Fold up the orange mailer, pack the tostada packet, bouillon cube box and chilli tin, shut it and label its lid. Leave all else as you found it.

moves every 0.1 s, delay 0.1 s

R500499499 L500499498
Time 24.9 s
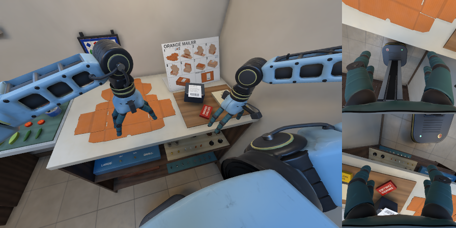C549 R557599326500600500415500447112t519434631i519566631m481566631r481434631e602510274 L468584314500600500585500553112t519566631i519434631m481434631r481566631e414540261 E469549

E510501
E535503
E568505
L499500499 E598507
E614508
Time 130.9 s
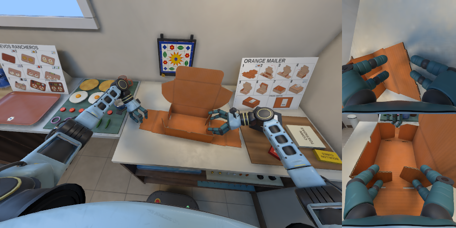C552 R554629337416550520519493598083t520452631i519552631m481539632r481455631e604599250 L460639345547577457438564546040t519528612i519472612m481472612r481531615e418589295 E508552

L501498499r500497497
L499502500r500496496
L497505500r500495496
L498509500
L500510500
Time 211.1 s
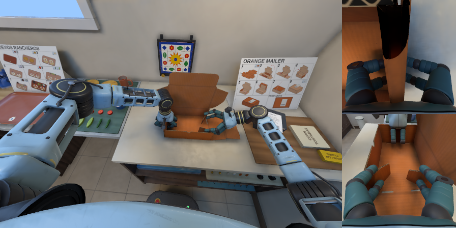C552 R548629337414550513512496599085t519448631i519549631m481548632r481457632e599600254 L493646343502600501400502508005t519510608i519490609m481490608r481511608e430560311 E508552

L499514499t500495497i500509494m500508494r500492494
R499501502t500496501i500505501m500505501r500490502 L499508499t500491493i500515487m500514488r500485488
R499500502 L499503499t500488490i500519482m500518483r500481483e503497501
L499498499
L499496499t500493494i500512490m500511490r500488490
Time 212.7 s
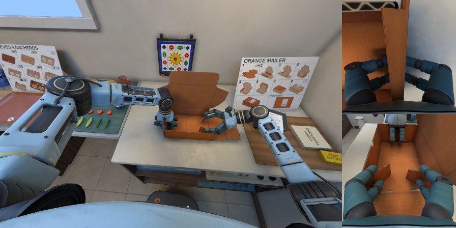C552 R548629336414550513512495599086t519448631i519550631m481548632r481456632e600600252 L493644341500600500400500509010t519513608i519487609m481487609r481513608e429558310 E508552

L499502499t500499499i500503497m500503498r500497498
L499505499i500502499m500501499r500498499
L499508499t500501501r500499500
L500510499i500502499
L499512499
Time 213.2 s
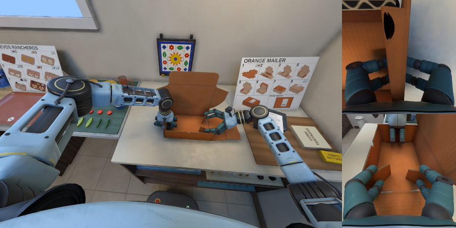C552 R548629336414550513512495599086t519448631i519550631m481548632r481456632e600600252 L493645341500600500400500508006t519511607i519489608m481489608r481511607e429559310 E508552

L499514499
L499515499r500498499
hold
Lt500499499
Rt499509498i500491498m500493498r500502496 Li500502499
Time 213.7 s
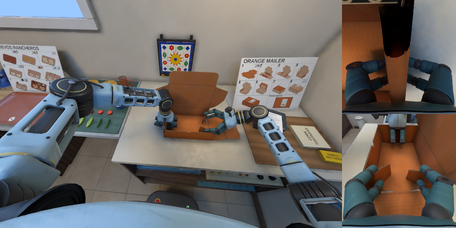C552 R548629336414550513513495599086t519448631i519551631m481549632r481457632e599600253 L493646342501600501400501508007t519512608i519489607m481490607r481512607e430560311 E508552

hold
Rt499502500i500500501m500502500r500494500 Lm500502499
Rt500496502r500490502 Lr500497499
hold
hold
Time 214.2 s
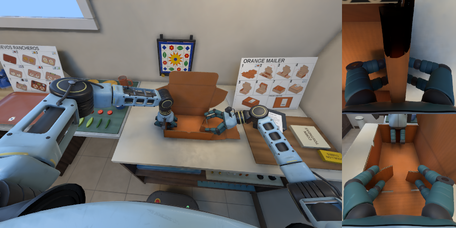C552 R548629336414550513512496599080t519451630i519547631m481546631r481459630e599600254 L493645342501600501400501508006t519512607i519489607m481490607r481512607e430560311 E508552

Rt500509498i500494498m500495499r500502497
hold
hold
Rt499496502i500505501m500505501r500490502
hold
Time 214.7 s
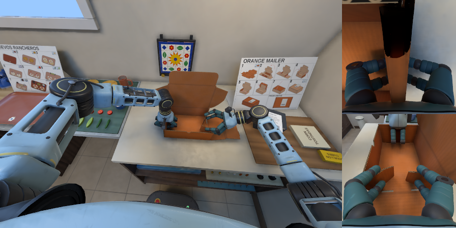C552 R548629336414550513512496599071t519456629i519543630m481543630r481461629e599600254 L493645342501600501400501508006t519512607i519489607m481490607r481512607e430560311 E508552

hold
hold
Rt500509498i500495498m500495498r500502497
hold
R501500504498498500500t500506499i500498499m500497499r500499498
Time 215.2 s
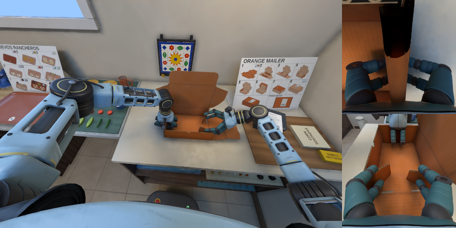C552 R548629336414550513512496599081t519450631i519546631m481547632r481457631e600600254 L493645342501600501400501508006t519512607i519489607m481490607r481512607e430560311 E508552

R501496508496496499500t500494501i500508501m500508501r500488501
R498493510495495498500t500483502i500519502m500519502r500480503
R492493508496496496500t500482501i500520501m500521501r500477502
R486496505498498495500i500517499m500518499r500479500
R481498504499499494500i500508499m500514497r500483497
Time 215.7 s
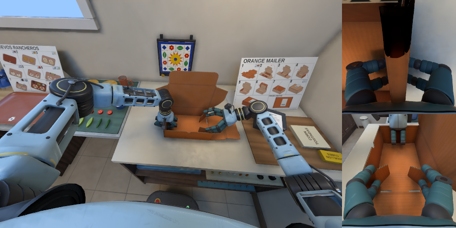C552 R548628338415552507507500600102t519440632i519558632m481557633r481446632e598598259 L493645342501600501400501508006t519512607i519489607m481490607r481512607e430560311 E508552

R478500503500500494500i500503500m500510497r500487497
R477501503500500494500m500507497r500490496
R477502502499500495500i500499500 Li500502499
R478502502499500496500m500504498
R481502502500500497500
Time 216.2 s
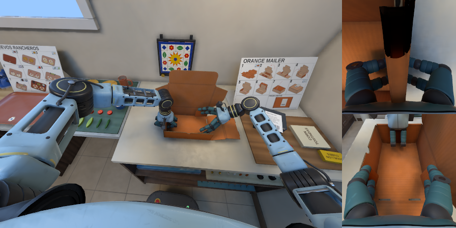C552 R541627339419558506507500600112t519435631i519566631m481567631r481435632e596598261 L493645342501600501400501508006t519512607i519489607m481490607r481512607e430560311 E508552

R486502501m500505497r500491495
R491501501500500499500
hold
Rr500490495
hold
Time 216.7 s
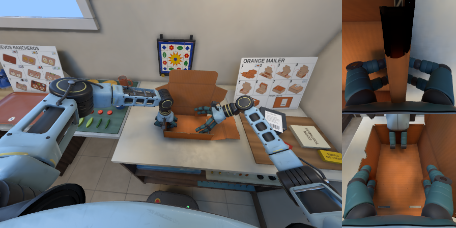C552 R536628339421562505506500600112t519435631i519565631m481565631r481436632e595598262 L493645342501600501400501508006t519512607i519489607m481490607r481512607e430560311 E508552

R499501500t500512500i500488500m500490500r500508499
R503500500m500489500r500511500
R509500500t500511500i500489500m500488500r500512500
R516499500t500510500i500490500m500489500r500512500
R522500499t500511496i500489498m500489498r500511498
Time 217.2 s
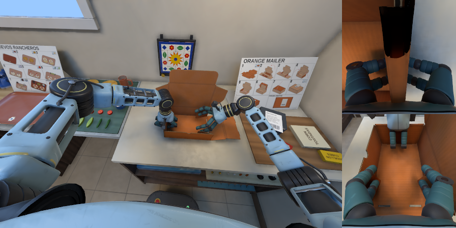C552 R538628339421561505507500600089t519448631i519553631m481553631r481447631e596598262 L493645342501600501400501508006t519512607i519489607m481490607r481512607e430560311 E508552

R525499499t500510492i500489494m500489493r500511492
R527499499t500514485i500488488m500488487r500513486
R527499499t500514486i500485485m500485485r500515485
R527498499t499506499i500488498m500489498r500511499
R528496499499500498500t499511496i500478491m500479492r500520493
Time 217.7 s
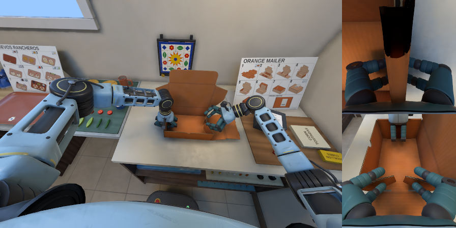C552 R548627338421561506507500600049t520469617i519534620m481534619r481467618e599597260 L493645342501600501400501508006t519512607i519489607m481490607r481512607e430560311 E508552

R531492498499500497500t498502495i500497494m500497494r500503494
R536487496499500495500t499501494i500503495m500503495r500497495
R541485497507493492500t500496499m500508499r500492499
R545486502521479487500t500506497i500492495m500492495r500508495
R546488504534465482500t500500499i500501499m500501500r500499500
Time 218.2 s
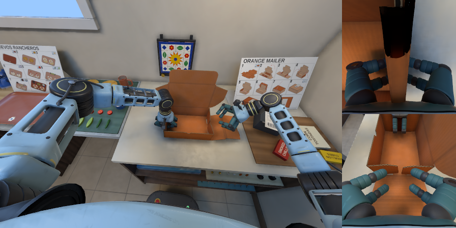C552 R561623337424565505505498600041t519471613i519529615m481529615r481471615e604593259 L493645342501600501400501508006t519512607i519489607m481490607r481512607e430560311 E508552

R545491502542453478500t500504498i500495498m500495498r500506498
R543497498543446477500t500497501i500504500m500504500r500496500
R540508497542442477500i500503499
R534521496538442479500
R527534494533443481500e507495493
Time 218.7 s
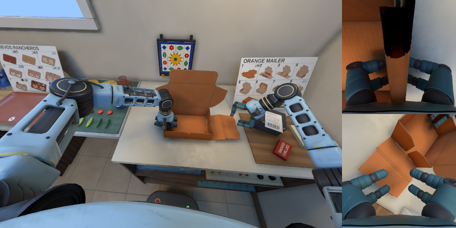C552 R581622337444583504437454563039t518472613i519527613m481527613r481473613e609586260 L493645342501600501400501508006t519512607i519489607m481490607r481512607e430560311 E508552

R518541494526452485500
R510542495517467489500
R503537497509481493500
R499529499
R498520500
